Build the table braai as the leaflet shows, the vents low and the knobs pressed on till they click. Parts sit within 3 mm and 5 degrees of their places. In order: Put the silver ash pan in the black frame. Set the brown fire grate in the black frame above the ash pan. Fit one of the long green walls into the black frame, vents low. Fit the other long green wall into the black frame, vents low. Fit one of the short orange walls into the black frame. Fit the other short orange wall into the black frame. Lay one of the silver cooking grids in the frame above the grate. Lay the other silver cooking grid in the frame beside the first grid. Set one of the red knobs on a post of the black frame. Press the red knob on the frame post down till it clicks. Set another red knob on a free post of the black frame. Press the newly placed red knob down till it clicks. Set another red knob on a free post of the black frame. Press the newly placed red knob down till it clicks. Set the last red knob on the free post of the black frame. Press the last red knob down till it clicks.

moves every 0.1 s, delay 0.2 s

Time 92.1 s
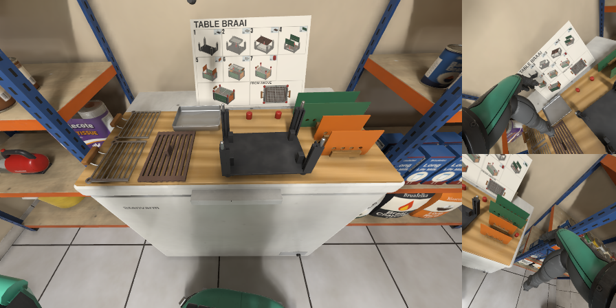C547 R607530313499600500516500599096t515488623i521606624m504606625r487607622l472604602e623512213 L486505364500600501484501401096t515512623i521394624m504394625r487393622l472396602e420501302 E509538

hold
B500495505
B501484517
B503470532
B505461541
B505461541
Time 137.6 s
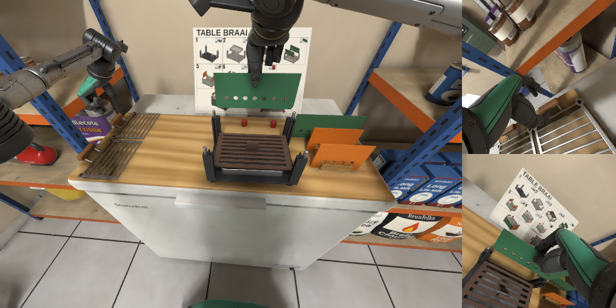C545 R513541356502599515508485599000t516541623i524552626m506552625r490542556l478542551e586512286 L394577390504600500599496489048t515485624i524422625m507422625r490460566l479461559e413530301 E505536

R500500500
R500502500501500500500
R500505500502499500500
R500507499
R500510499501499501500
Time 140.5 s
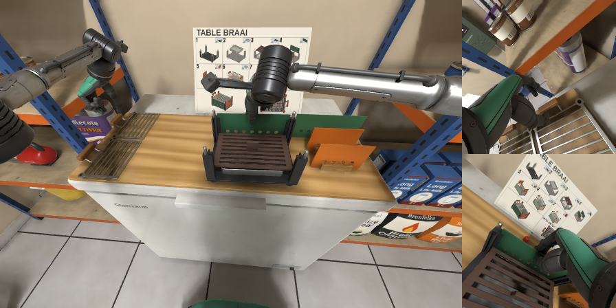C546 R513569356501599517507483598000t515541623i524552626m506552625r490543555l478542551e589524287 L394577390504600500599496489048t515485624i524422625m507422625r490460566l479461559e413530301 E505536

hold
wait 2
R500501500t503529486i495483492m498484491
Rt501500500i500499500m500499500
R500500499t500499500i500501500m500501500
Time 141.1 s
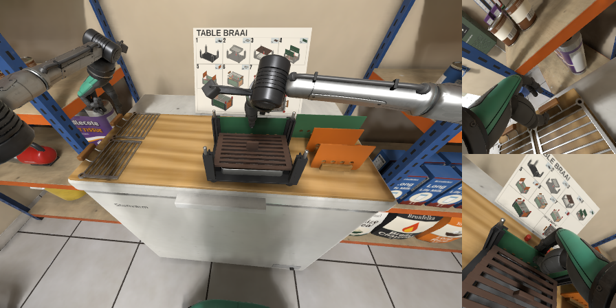C545 R513571357501599517507483598000t515541623i524552626m506552625r490543555l478542551e589526287 L393577390504600500599496489048t515485624i524422625m507422625r490460566l479461559e413530301 E505536

R500499499t500499500i501501500m499501500
R500495500t500499499i500502499m500502499
R501490500t500498499i500502499m500502499
R505480500t500492500i500510499m500509500r500498504l500499503
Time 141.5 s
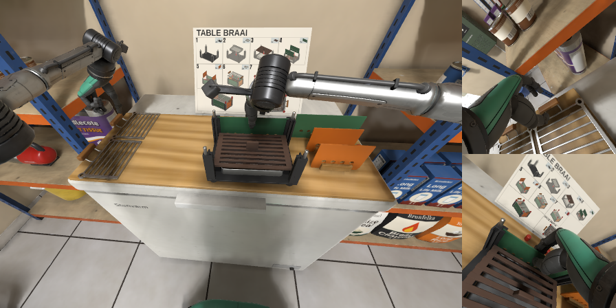C545 R513571356501599517507483598001t516538624i525554626m506554625r490543555l478542551e589526287 L394577390504600500599496489048t515485624i524422625m507422625r490460566l479461559e413530301 E505536

R512471501t499486501i499515499m500513500r500499503
R522465503t500485501i499516500m500515500r500498507l501498506e514486490
R532466504499501500500t500491501r500499504l500499503e519486486
R542474505i500504501l500500503e524492482
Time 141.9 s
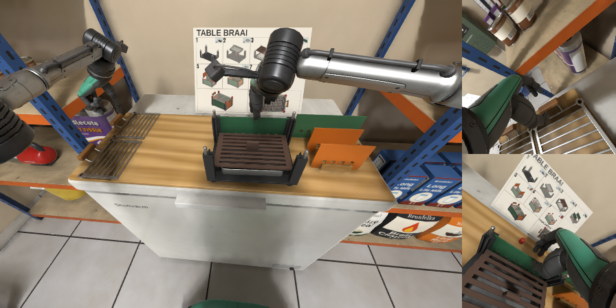C545 R517561357501599517507483598022t515528624i524566625m507565625r490542559l478541553e591523286 L394577390504600500599496489048t515485624i524422625m507422625r490460566l479461559e413530301 E505536

R549485506499501500500t500499500r500500502l500500502e527498479
R553496507e528504477
R555504507499501500500m500500501r500500502e527507476
R555510507t500499500r500500502l501500501e525508475
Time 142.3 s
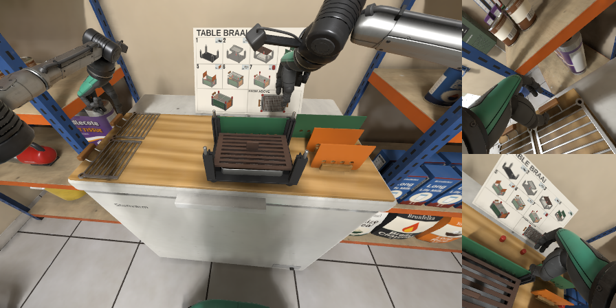C545 R535552359501599516508484598035t515522624i524572626m507572625r490540563l478540557e600519278 L394577390504600500599496489048t515485624i524422625m507422625r490460566l479461559e413530301 E505536

R554513507500501500500
R552514506r500500502
R547515506500501500500l500499501
R536514505
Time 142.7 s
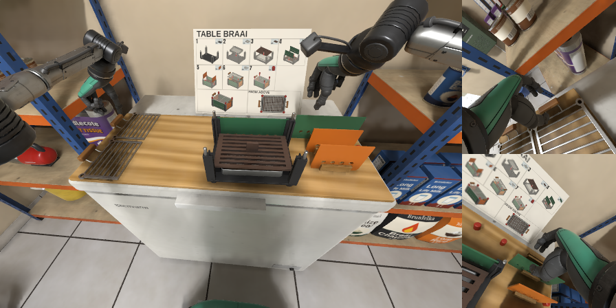C545 R558557362501599515509485598036t515521624i524572626m507572626r490540565l479540559e611523268 L393578390504600500599496489048t515485624i524422625m507422625r490460566l479461559e413530302 E505536

R524514503500501499500
R512510501
R503506500
R500502500500500500500
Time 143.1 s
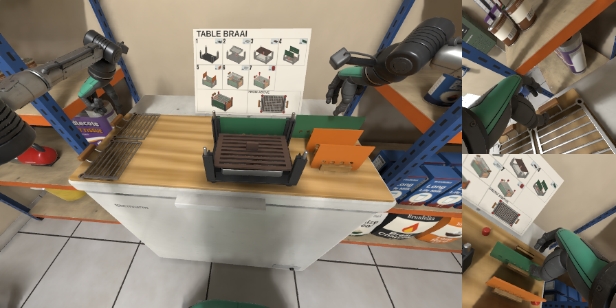C545 R572563364502599515510485598036t515521624i524572626m507572626r490540566l479539560e616527261 L394578390504600500599496489048t515485624i524422625m507422625r490460566l479461559e413530302 E505536

hold
hold
R499503499t500502501i500496500m500496500
R499507499t500504501i500494500m500494500
R499514499500499500500t500505500i500494500m500494500
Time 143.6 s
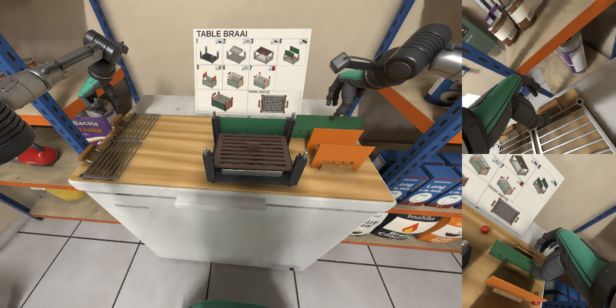C545 R573564364502599515510485598036t515521624i524572626m507572626r490540566l478539560e616528261 L394578390504600500599496489048t515485624i524422625m507422625r490460566l479461559e413530302 E505536

R499519499t500506500i500493500m500494500
R499521499t500506500i500494500m500494500e501503499
R500520499t500505500i500493500m500494500
R500513500t500506500i500493500m500494500
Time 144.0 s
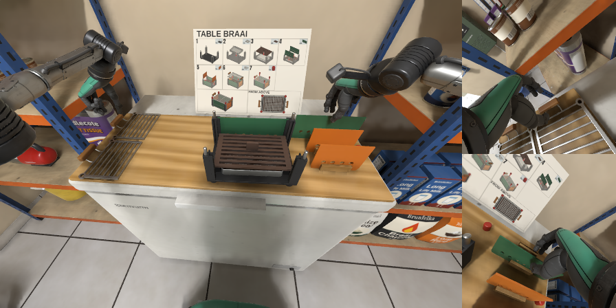C545 R572570364502599515510485598024t515526625i524565626m507565626r490540566l478539560e616530261 L394578390504600500599496489048t515485624i524422625m507422625r490460566l479461559e413530302 E505536

R500507500t500506499i500493499m500494499
R500503500t500506499i500493499m500494499
Rt500505500i500494500m500494500
Ri500499500m500495500
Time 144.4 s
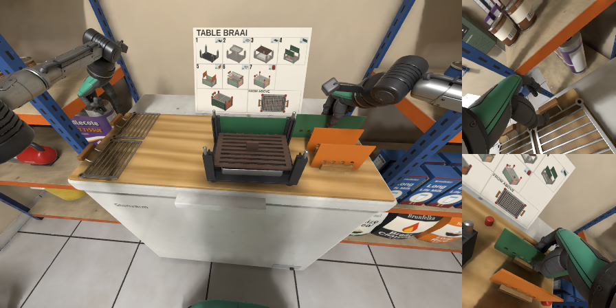C545 R572576364502599515510485598009t515533625i524557626m507558626r490540566l478539560e616530260 L394577390504600500599496489048t515485624i524422625m507422625r490460566l479461559e413530301 E505536

Rt500504500i499501499m500498500
Rm500500499
Rt502523490i497486495m498488493r500500498l500500499
Rt506542474i494475489m497477486r500500497l501500497
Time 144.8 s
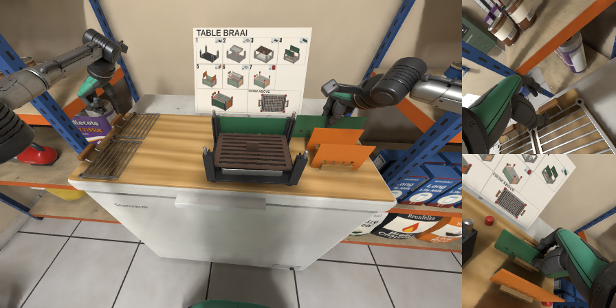C545 R572576364502599515510485598001t515537625i524554626m507553626r490540566l478539560e616530260 L394577390504600500599496489048t515485624i524422625m507422625r490460566l479461559e413530301 E505536

Rt510553456i491468481m497470477
Rt510552457m498471478r500500497l501501497
Ri490469481r500500497l501500497
Ri490469480l500500498
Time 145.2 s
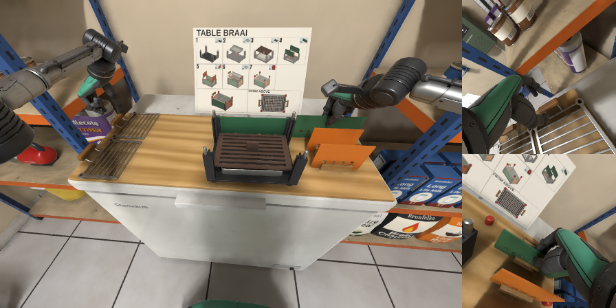C545 R572576364502599515510485598000t515541624i524551625m506552625r491540564l479539557e616530260 L394577390504600500599496489048t515485624i524422625m507422625r490460566l479461559e413530301 E505536

R499496499r500500497l500500498
R499491499
R498480498i490468480m497471479r499500497l500501498
R496469497
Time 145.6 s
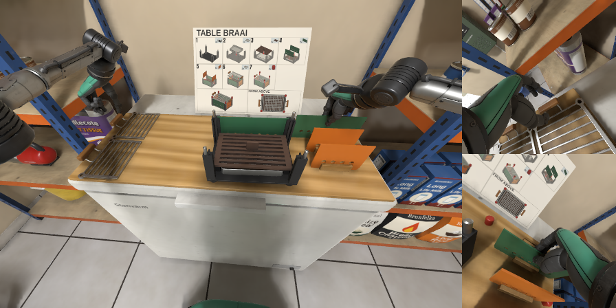C545 R572576364502599515510485598000t516541623i524552626m506552625r491540561l479539554e616530260 L394577390504600500599496489048t515485624i524422625m507422625r490460566l479461559e413530301 E505536

R492458493
R488451491r500501498l500501499
R486447489e497480502
R485447489500499500500
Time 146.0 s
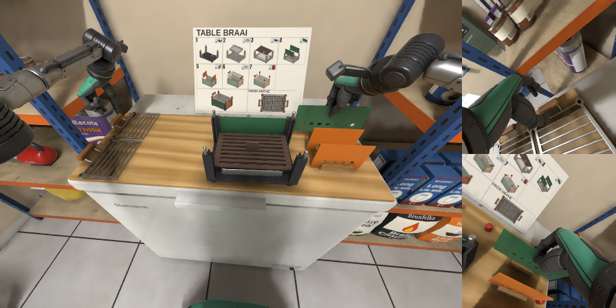C545 R570565362502599515510485598000t516541623i524551626m506551625r490540558l479540552e616527260 L393577390504600500599496489048t515485624i524422625m507422625r490460566l479461559e413530301 E505536

R482449487i490468479r500502499l500501499
R478456484
R472467479
R465479474
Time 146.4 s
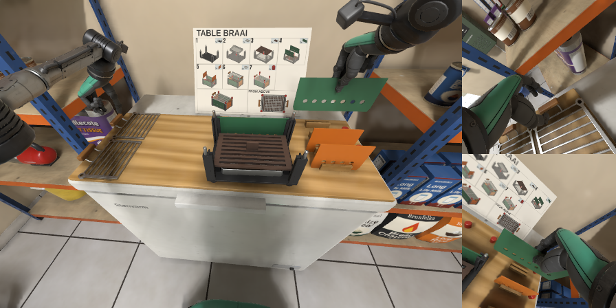C545 R564543358501599515509485598000t516541623i524551626m506551625r490541556l478541551e614520262 L393577390504600500599496489048t515485624i524422625m507422625r490460566l479461559e413530301 E505536

R459490470501499500500e493490507
R455498468e491490508
R454502467e487489512
R454504467e485489514
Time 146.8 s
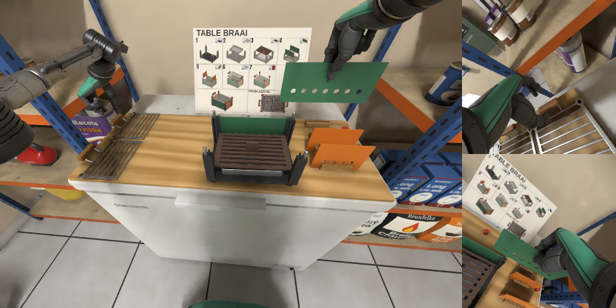C545 R549534348502599516508484598000t516541623i524551626m506551625r490543556l478542551e612515265 L394577390504600500599496489048t515485624i524422625m507422625r490460566l479461559e413530301 E505536

R454504466
R455505466500499499500
R456504468
R460506471
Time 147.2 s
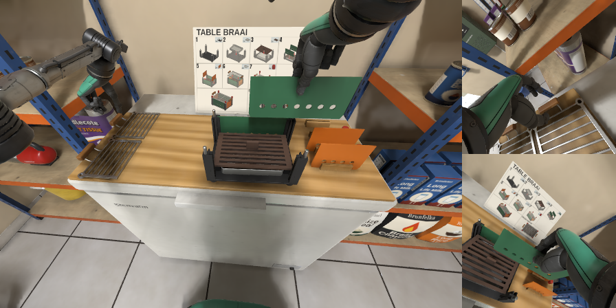C546 R530536333502599516508484598000t516541623i524551626m506551625r490543556l478542551e606510270 L394577390504600500599496489048t515485624i524422625m507422625r490460566l479461559e413530301 E505536

R469507477t509551458i490467478m497472479
R479508484e486494509
R490507492
R497504497
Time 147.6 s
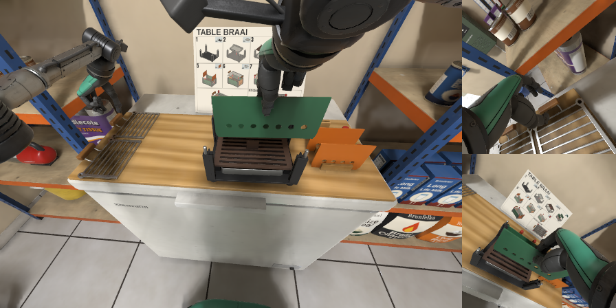C546 R513539322503599517507483598000t516541623i524551626m506551625r490543556l478542551e595507278 L394577390504600500599496489048t515485624i524422625m507422625r490460566l479461559e413529301 E505536

hold
hold
hold
R500500500
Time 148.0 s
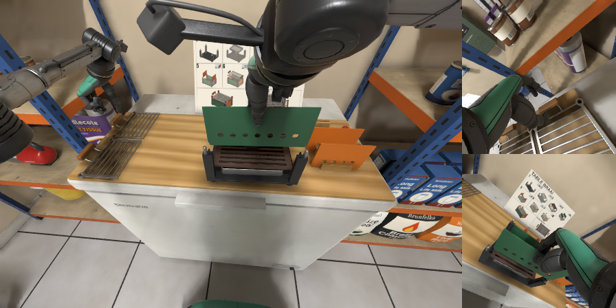C546 R510541320503599517507483598000t516541623i524551626m506551625r490543556l478542551e593506280 L393577390504600500599496489048t515485624i524422625m507422625r490460566l479461559e412529301 E505536

R500502500500500501500
R500505501
R500508501500499501500
R500510500500499501500
R500511500500500501500t509551459i490466477
